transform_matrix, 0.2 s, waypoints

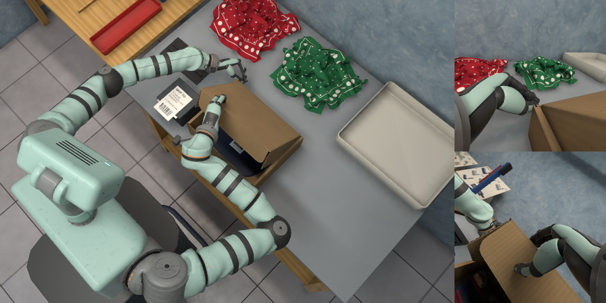R 499 40 236, 54 24 -81, 74 33 59, 40, tips 14 13 105, 18 66 105, 3 65 105. L 688 118 69, 3 -77 -64, -100 -4 0, 0, tips 11 -36 104, 18 -43 106, 3 -42 105. Base. Camera 164 -379 1367, 22 25 -94, 71 -70 -3
right matrix: -0.405 0.741 0.536 0.499 0.914 0.328 0.238 0.040 0.001 0.586 -0.810 0.236; gripper: 0.040; thumb: 0.014 0.013 0.105; index: 0.018 0.066 0.105; middle: 0.003 0.065 0.105
left matrix: 0.023 -0.999 0.027 0.688 -0.637 -0.035 -0.770 0.118 0.771 0.000 -0.637 0.069; gripper: 0.000; thumb: 0.011 -0.036 0.104; index: 0.018 -0.043 0.106; middle: 0.003 -0.042 0.105
base: 0.000 0.000 0.000

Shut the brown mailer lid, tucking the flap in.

right matrix: -0.412 0.540 0.734 0.465 0.911 0.242 0.333 0.037 0.001 0.806 -0.592 0.181; gripper: 0.038; thumb: 0.013 0.013 0.105; index: 0.018 0.064 0.105
left matrix: 0.017 -1.000 0.021 0.689 -0.638 -0.027 -0.769 0.118 0.770 -0.001 -0.638 0.068; thumb: 0.013 -0.039 0.103; index: 0.018 -0.039 0.105; middle: 0.003 -0.042 0.104
base: 0.000 0.001 0.000
